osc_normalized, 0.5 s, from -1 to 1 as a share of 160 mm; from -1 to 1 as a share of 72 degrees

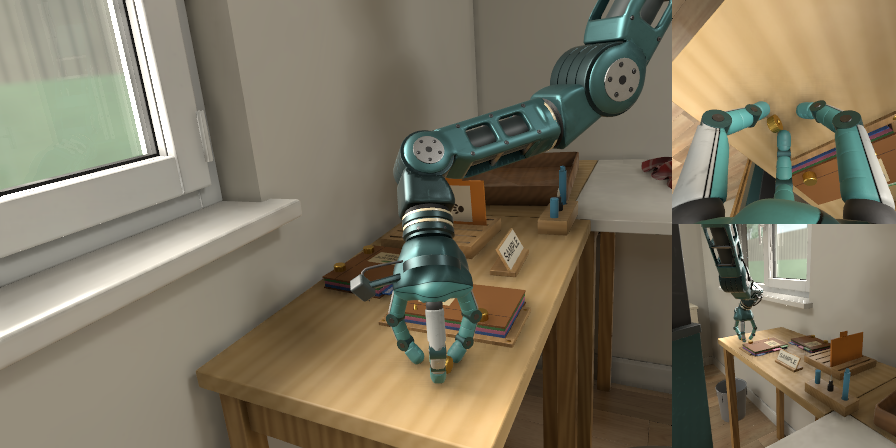R 491 234 17, 2 -1 -100, -1 -100 1, 37, tips 0 -28 153, 22 13 153, -23 13 152. Base. Camera 509 811 374, 14 -95 -28, -99 -11 -12

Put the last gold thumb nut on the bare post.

[-0.018, 0.005, 0.020, -0.138, -0.226, -0.001, 0.51, 0.000, 0.011, -0.004, 0.000, 0.000, 0.000, 0.000, 0.000, 0.000, 0.000, 0.000, 0.000]
